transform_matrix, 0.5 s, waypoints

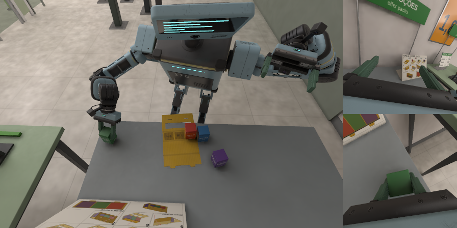R 572 -284 61, 57 0 -82, 0 -100 0, 50. L 423 330 427, 98 -18 -7, -18 -98 4, 110. Base. Camera 861 142 747, -57 -20 -79, -31 95 -2
right matrix: 0.823 -0.004 0.567 0.572 -0.005 -1.000 0.000 -0.284 0.567 -0.003 -0.823 0.061; gripper: 0.050
left matrix: 0.075 -0.181 0.981 0.423 0.023 -0.983 -0.183 0.330 0.997 0.036 -0.070 0.427; gripper: 0.110
base: 0.000 0.000 0.000

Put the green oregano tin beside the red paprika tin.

right matrix: 0.806 0.206 0.554 0.559 0.169 -0.978 0.118 -0.250 0.567 -0.002 -0.824 0.096; gripper: 0.040
